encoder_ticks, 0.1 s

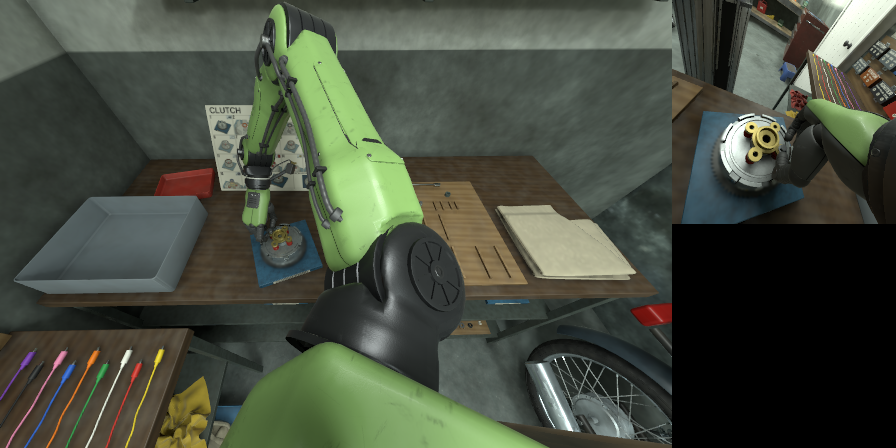R joints -58 135 89 53 45, 411 -340 95, -6 -3 -100, -20 98 -2, 11, tips 18 29 106, 17 65 108, 6 44 74, -10 40 66. Torso joints 727. Base. Head -66 52. Camera 80 -69 625, 25 -56 -79, -91 -41 0
1382,3583,3066,2655,2561,11,18,29,106,17,65,108,6,44,74,-10,40,66,727,0,0,2048,1297,2641

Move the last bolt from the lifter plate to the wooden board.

1395,3565,3084,2617,2623,11,18,28,106,17,65,108,6,44,74,-10,40,66,727,0,0,2048,1297,2641
